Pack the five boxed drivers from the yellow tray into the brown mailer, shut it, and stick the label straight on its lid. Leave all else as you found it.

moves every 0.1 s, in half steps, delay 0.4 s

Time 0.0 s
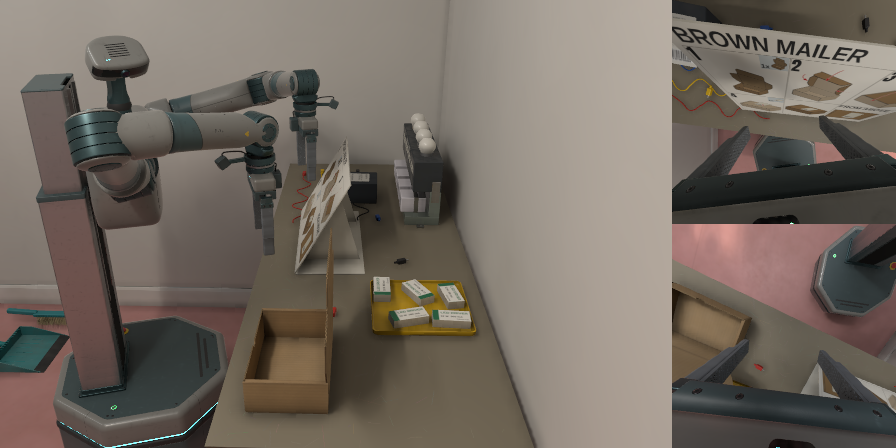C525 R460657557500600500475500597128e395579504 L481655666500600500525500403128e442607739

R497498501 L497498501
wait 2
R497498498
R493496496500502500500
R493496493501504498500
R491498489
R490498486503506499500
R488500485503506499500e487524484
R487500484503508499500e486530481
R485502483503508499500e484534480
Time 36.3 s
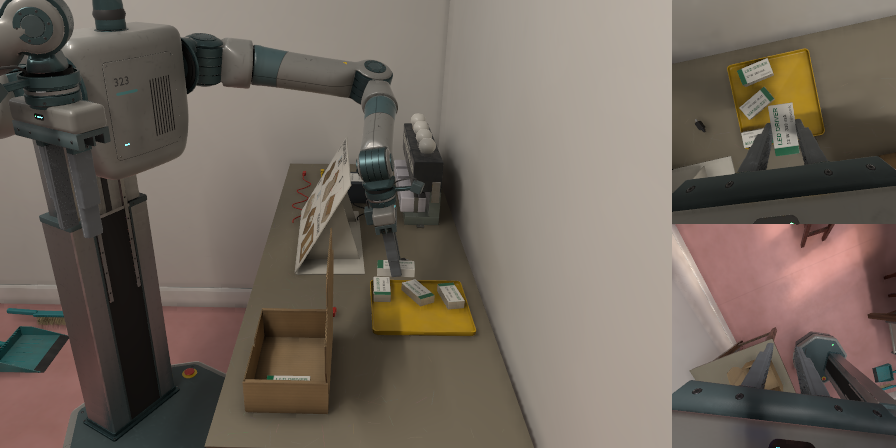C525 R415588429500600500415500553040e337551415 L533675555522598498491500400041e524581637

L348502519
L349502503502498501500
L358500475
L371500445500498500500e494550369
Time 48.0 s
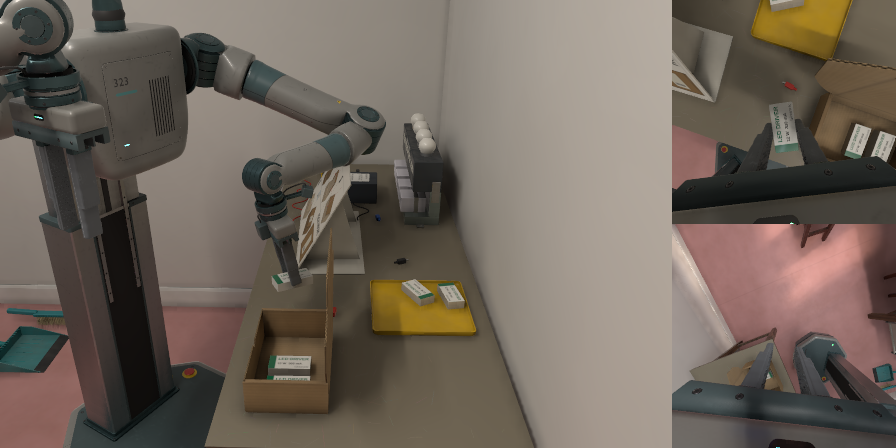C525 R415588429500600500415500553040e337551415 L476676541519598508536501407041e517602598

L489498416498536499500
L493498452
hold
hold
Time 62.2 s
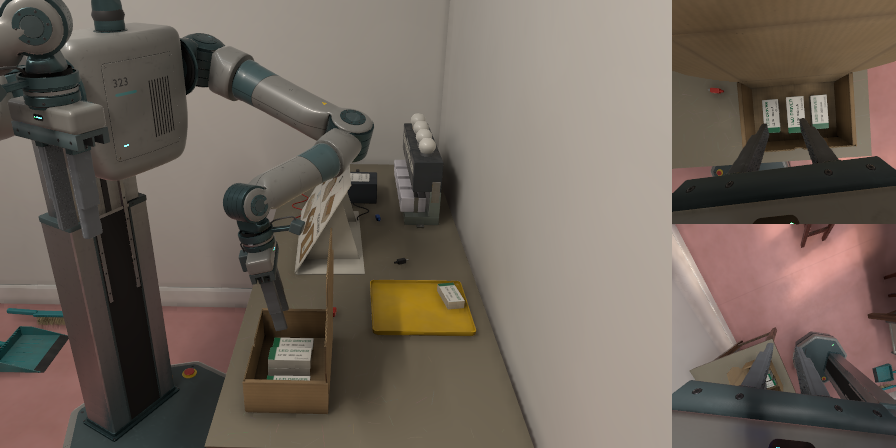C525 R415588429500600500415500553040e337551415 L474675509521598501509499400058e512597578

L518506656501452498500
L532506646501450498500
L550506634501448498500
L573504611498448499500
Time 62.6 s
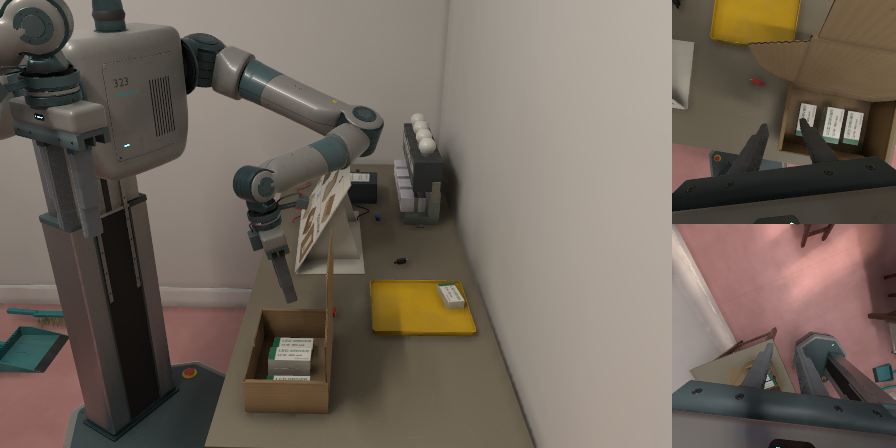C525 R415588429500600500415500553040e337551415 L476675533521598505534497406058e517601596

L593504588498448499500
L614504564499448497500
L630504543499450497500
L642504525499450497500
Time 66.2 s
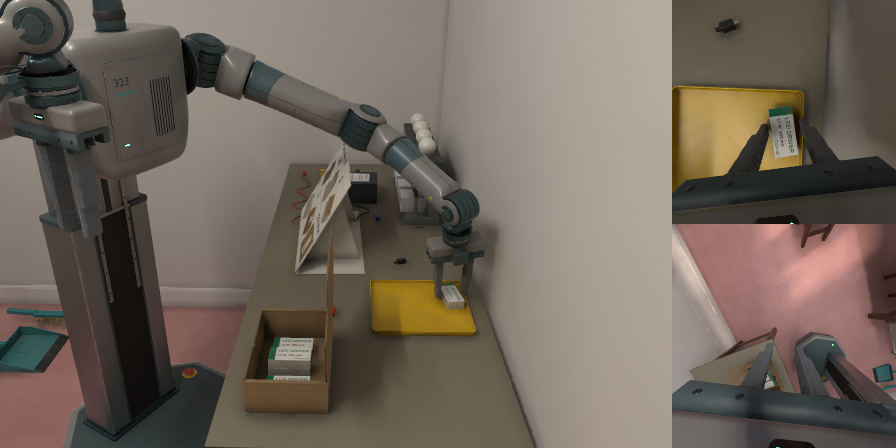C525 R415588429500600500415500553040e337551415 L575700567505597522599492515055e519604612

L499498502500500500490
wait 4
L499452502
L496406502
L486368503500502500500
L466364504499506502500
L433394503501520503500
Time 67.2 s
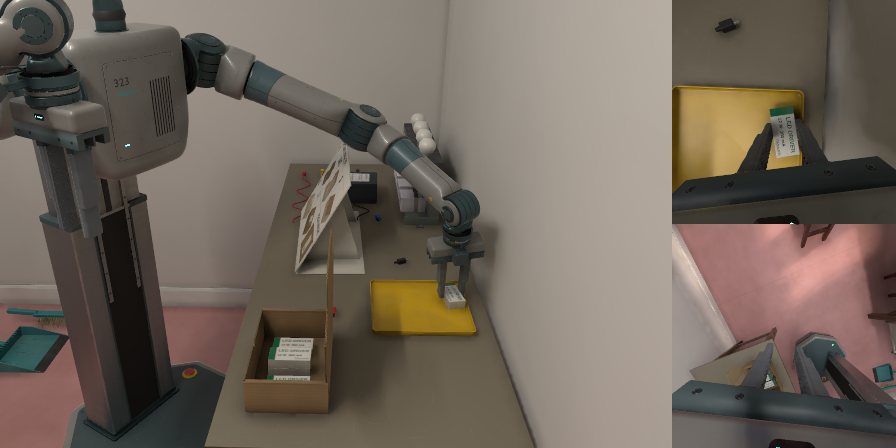C525 R415588429500600500415500553040e337551415 L575700566505597522599492514041e519604612

L402430502501534503500
L374466502502546504500
L359484502502550504500
L347496502504552505500
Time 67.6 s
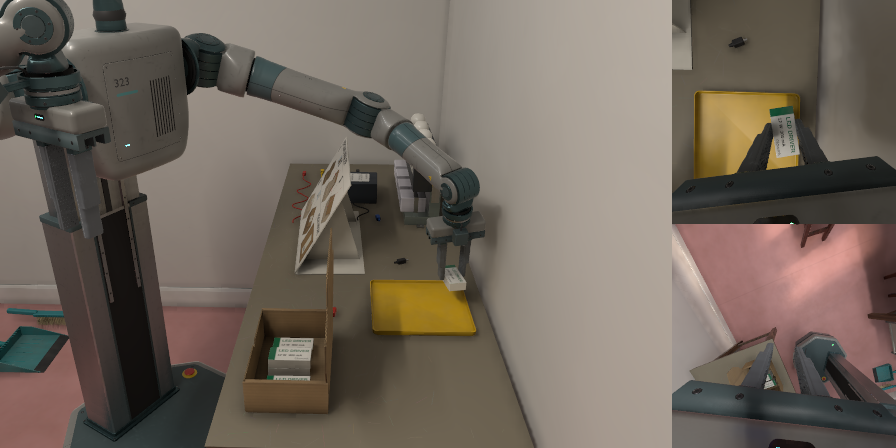C525 R415588429500600500415500553040e337551415 L573681566506598521599491512041e523594622

L345500502504552505500
L343502501504552505500e496504524
L343502501502552504500
L343502501502552504500
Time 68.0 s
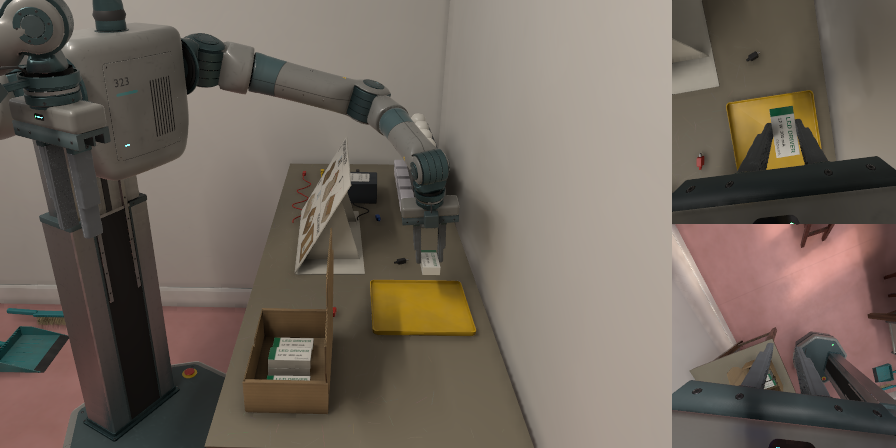C525 R415588429500600500415500553040e337551415 L554675566510597520599492489041e522592633

L343502501502552504500
L342500498502552504500
L344500497502552504500
L349500493504552505500
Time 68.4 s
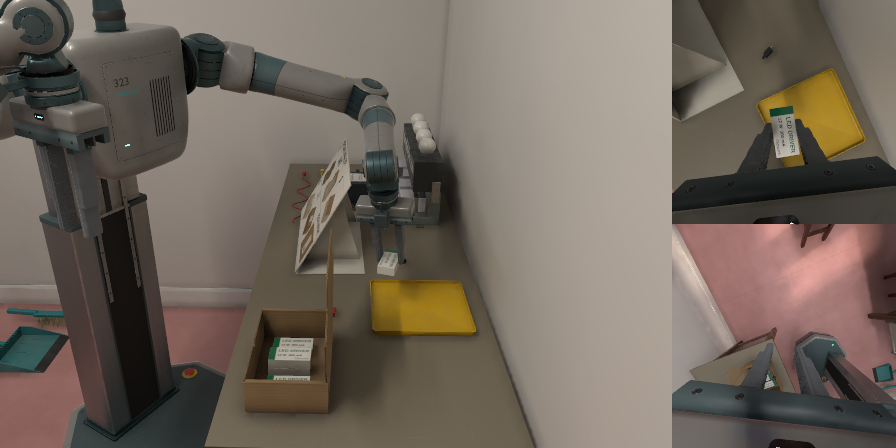C525 R415588429500600500415500553040e337551415 L530675566515597518592493461041e522593637

L356502486504552505500
L370502468502552504500
L384500451502554504500
L404500428502554504500
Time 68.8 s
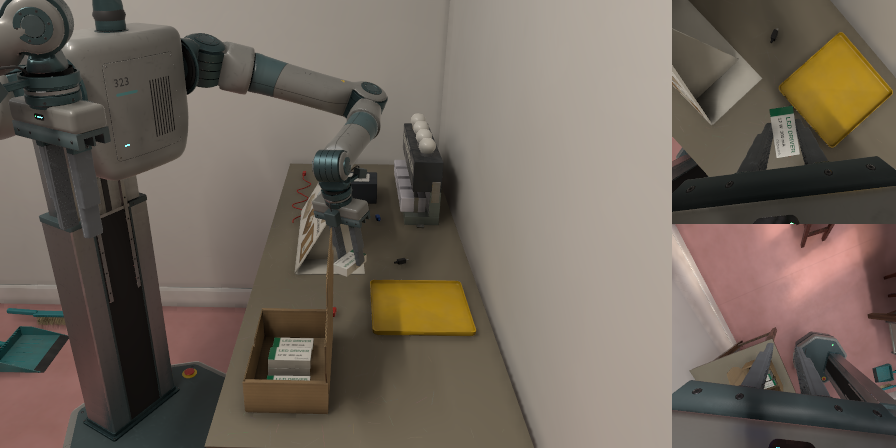C525 R415588429500600500415500553040e337551415 L506675565519597514577494437041e521597633

L421500409502554504500e489508375
L441500386501552503500
L457500370501552503500
L470498357501552503500
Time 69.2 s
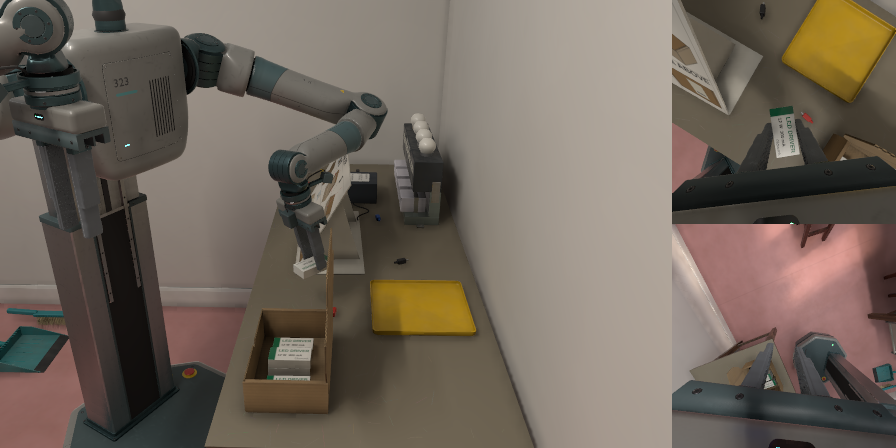C525 R415588429500600500415500553040e337551415 L486676559521597510556497417041e520602619

L475498351501552503500
L478498349501552503500
L480498354499550502500
L486498395499536502500
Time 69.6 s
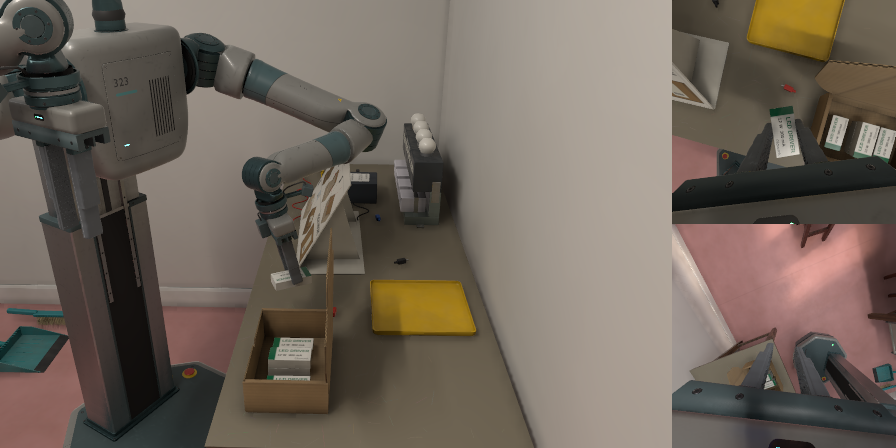C525 R415588429500600500415500553040e337551415 L477676541521597506530499405041e517601598

L492498440
L497498479497508501500
hold
hold
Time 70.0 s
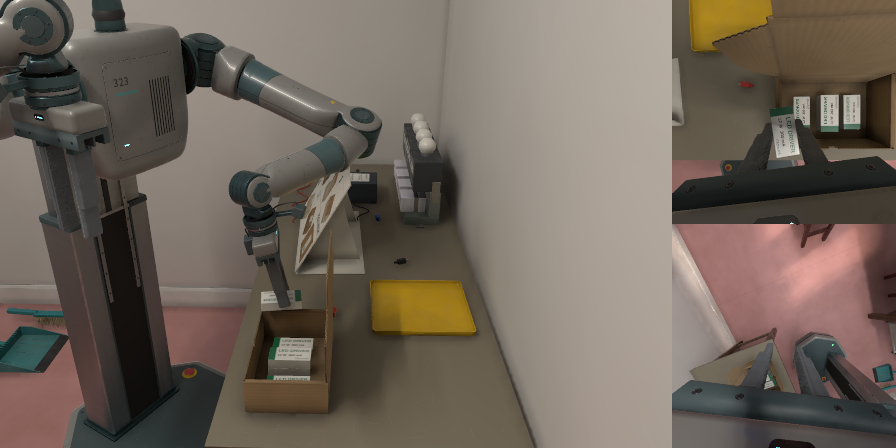C525 R415588429500600500415500553040e337551415 L473676518521598501502501400041e512598580

L499498502
hold
hold
hold
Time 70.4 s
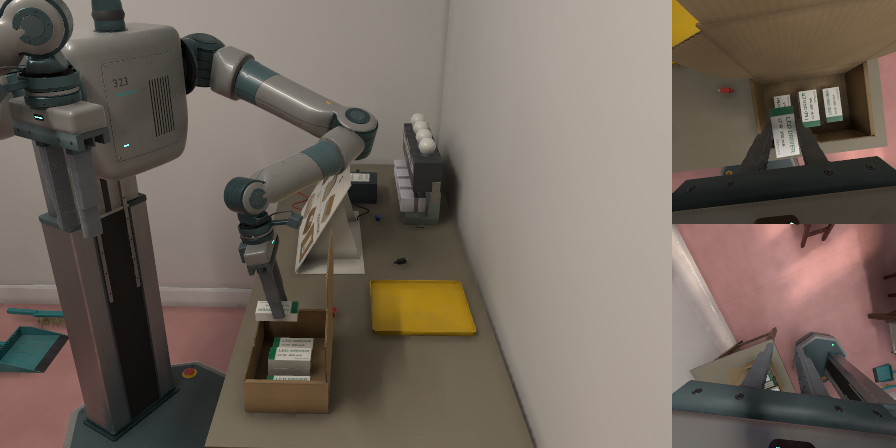C525 R415588429500600500415500553040e337551415 L473676513521598499497500400041e512598578

hold
L522530503
L543562500
L549590502
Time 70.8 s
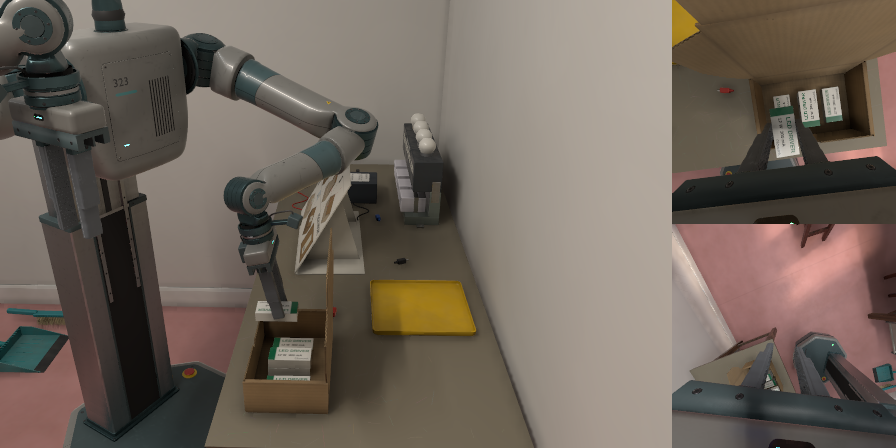C525 R415588429500600500415500553040e337551415 L473676512521598499497500400041e512598578

L542596502
L525576502
L512550503
hold
L499508502498502499511
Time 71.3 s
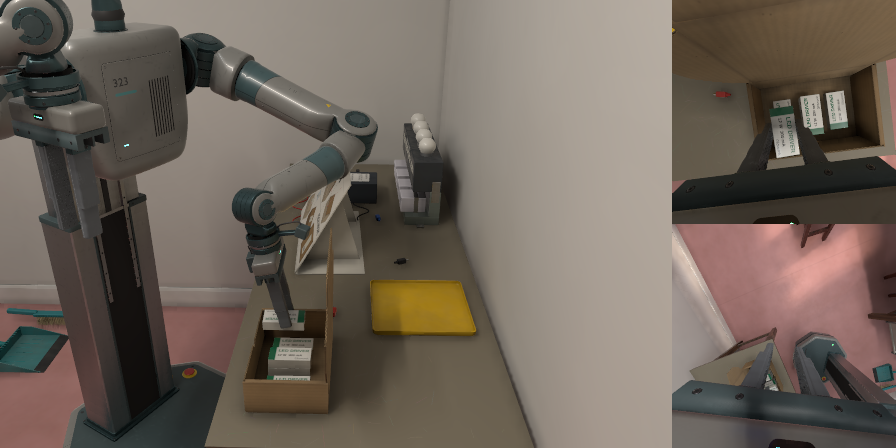C525 R415588429500600500415500553040e337551415 L479688512520598500497500400041e511603581

hold
L499500502500500500500
hold
hold
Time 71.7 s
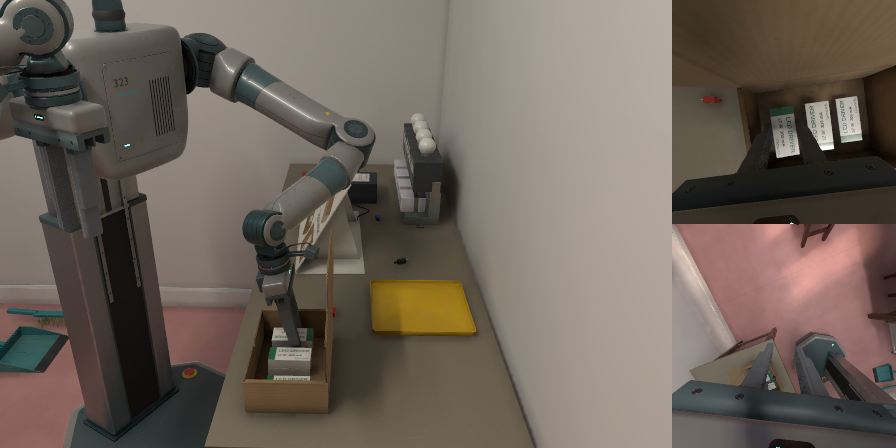C525 R415588429500600500415500553040e337551415 L481694512521598499497500400044e510606582

hold
L496456502
L491416503500500500484
L483380503500502500500
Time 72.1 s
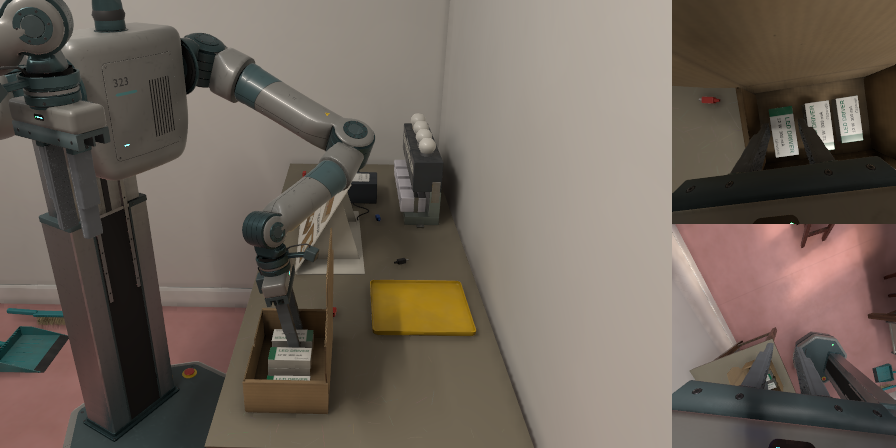C525 R415588429500600500415500553040e337551415 L480694512521598499496500400052e510606582

L473370504501506503500
L474366507503516507500
L478364507504526512500
L484364509504534515500
L487364508505538518500
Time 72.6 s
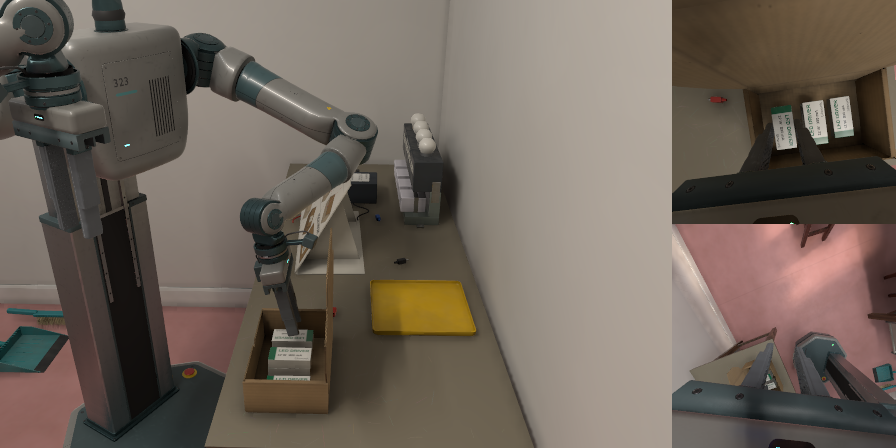C525 R415588429500600500415500553040e337551415 L479682512521598499496500400036e513598581

L490362508505538518500
L490362508507540519500
L490362508507540519500
L490368508505538518500
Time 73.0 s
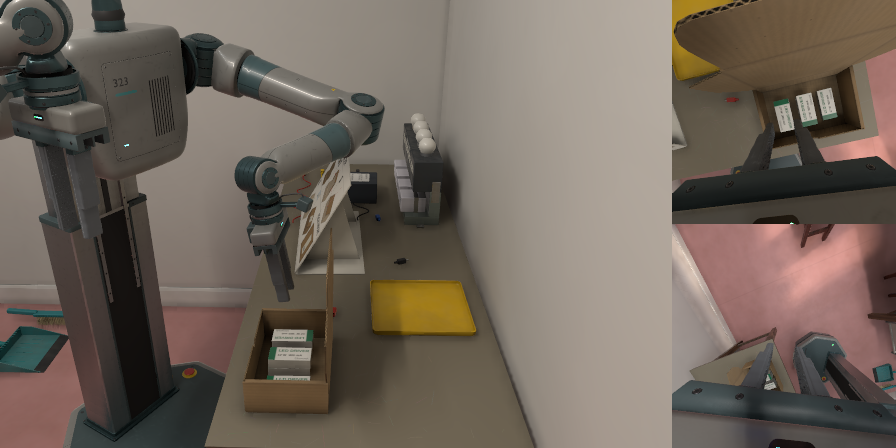C525 R415588429500600500415500553040e337551415 L476661513515599498482501402036e517585582

L493404507504526512500
L494444506
L497478505502506504500
hold
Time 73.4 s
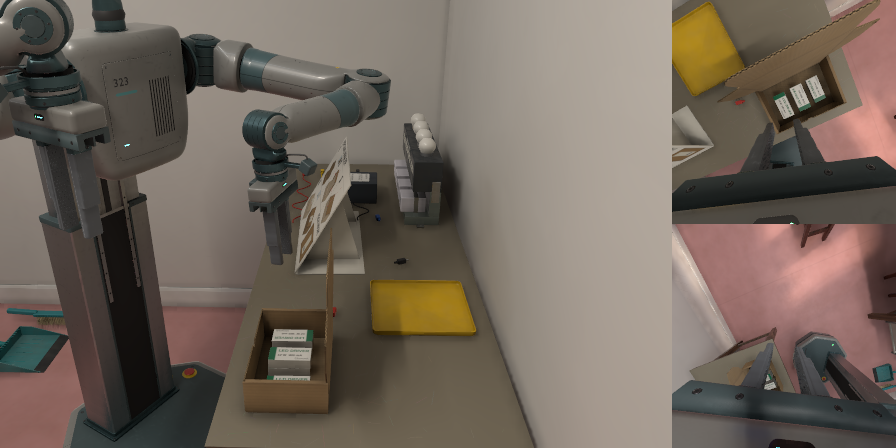C525 R415588429500600500415500553040e337551415 L474640514504600499461501408036e520572585

hold
hold
hold
B499496503
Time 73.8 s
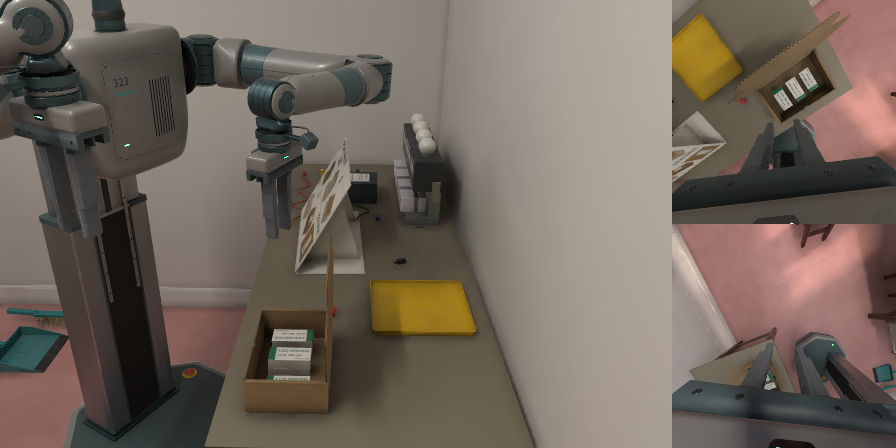C525 R415588429500600500415500553040e337551415 L473630514500600500453500412036e520568585

B496488509
B493478517
B491469524
B489461529
